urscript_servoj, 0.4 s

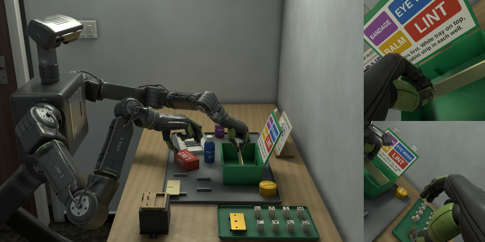R joints 46 43 -19 132 46 -88 31, 481 -182 232, 39 13 -91, 86 30 41, 58, tips 15 10 124, 23 83 125, 6 84 125, -10 40 66, -22 39 59. L joints 74 19 -68 71 36 -74 54, 673 101 86, 9 0 -100, -99 -10 -9, 0, tips 15 -40 124, 24 -52 126, 6 -54 125, -10 -43 56, -22 -41 51. Torso joints 327. Base. Camera 517 -1423 778, -4 93 -35, 100 3 -2
servoj([0.8102, 0.7433, -0.3309, 2.2961, 0.8070, -1.5397, 0.5370]) # right
rq_move(101) # right
set_thumb([0.015, 0.010, 0.124]) # right
set_index([0.023, 0.083, 0.125]) # right
set_middle([0.006, 0.084, 0.125]) # right
set_ring([-0.010, 0.040, 0.066]) # right
set_little([-0.022, 0.039, 0.059]) # right
servoj([1.2873, 0.3271, -1.1782, 1.2306, 0.6254, -1.2911, 0.9474]) # left
rq_move(255) # left
set_thumb([0.015, -0.040, 0.124]) # left
set_index([0.024, -0.052, 0.126]) # left
set_middle([0.006, -0.054, 0.125]) # left
set_ring([-0.010, -0.043, 0.056]) # left
set_little([-0.022, -0.041, 0.051]) # left
set_torso([0.327])
set_base([0.000, 0.000, 0.0000])

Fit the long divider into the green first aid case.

servoj([0.8110, 0.7436, -0.3309, 2.2972, 0.8075, -1.5410, 0.5375]) # right
set_thumb([0.015, 0.011, 0.124]) # right
set_middle([0.006, 0.083, 0.125]) # right
set_little([-0.021, 0.039, 0.059]) # right
servoj([1.2887, 0.3261, -1.1759, 1.2204, 0.6319, -1.2778, 0.9287]) # left
rq_move(254) # left
set_thumb([0.018, -0.056, 0.119]) # left
set_index([0.022, -0.044, 0.123]) # left
set_middle([0.005, -0.049, 0.122]) # left
set_ring([-0.011, -0.042, 0.056]) # left
set_little([-0.021, -0.041, 0.052]) # left
